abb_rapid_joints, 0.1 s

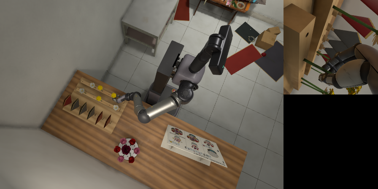R joints 96 123 -45 102 12 73 -28, -402 -315 81, -90 16 -41, -20 -98 7, 3, tips 12 32 105, 18 48 106, 3 47 106, -11 48 103. Torso joints 829. Base. Camera -76 -491 1427, -9 21 -97, 90 44 1
MoveAbsJ [96.4,123.0,-44.8,101.5,12.2,73.3,-27.7], vmax, fine, tool0;
g_MoveTo 3.2;
Set_thumb [12.3,32.0,105.2];
Set_index [17.8,48.4,105.6];
Set_middle [3.5,47.2,105.7];
Set_ring [-10.9,47.7,102.7];
Set_torso [828.8];
Set_base [0.0,0.0,0.0];

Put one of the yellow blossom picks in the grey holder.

MoveAbsJ [95.9,122.6,-44.8,102.0,12.1,73.2,-27.3], vmax, fine, tool0;
g_MoveTo 0.0;
Set_thumb [12.3,37.1,105.2];
Set_index [17.8,42.4,105.6];
Set_middle [3.4,42.1,105.7];
Set_ring [-10.9,42.2,101.7];
Set_base [-0.1,0.0,0.0];
